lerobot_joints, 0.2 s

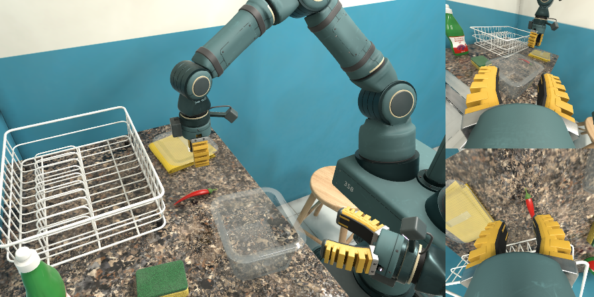R joints 11 31 11 91 -29 63 23, 576 -259 119, -3 0 -100, 17 99 0, 42. L joints 9 21 -7 139 100 66 11, 465 100 162, 51 -86 -7, -86 -51 0, 59. Torso joints 97. Camera 797 351 620, -34 -72 -60, -90 43 0
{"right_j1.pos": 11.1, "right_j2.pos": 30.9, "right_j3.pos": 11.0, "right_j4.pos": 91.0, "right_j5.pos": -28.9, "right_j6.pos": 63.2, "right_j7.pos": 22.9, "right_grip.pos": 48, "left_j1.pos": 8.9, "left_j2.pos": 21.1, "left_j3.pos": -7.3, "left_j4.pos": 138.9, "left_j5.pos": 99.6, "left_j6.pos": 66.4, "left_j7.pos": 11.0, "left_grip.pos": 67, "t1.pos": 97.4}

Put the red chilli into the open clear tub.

{"right_j1.pos": 10.6, "right_j2.pos": 31.5, "right_j3.pos": 13.5, "right_j4.pos": 90.8, "right_j5.pos": -30.3, "right_j6.pos": 64.4, "right_j7.pos": 18.1, "right_grip.pos": 46, "left_j1.pos": 8.9, "left_j2.pos": 21.2, "left_j3.pos": -7.2, "left_j4.pos": 138.9, "left_j5.pos": 99.7, "left_j6.pos": 66.5, "left_j7.pos": 10.9, "left_grip.pos": 66, "t1.pos": 97.4}
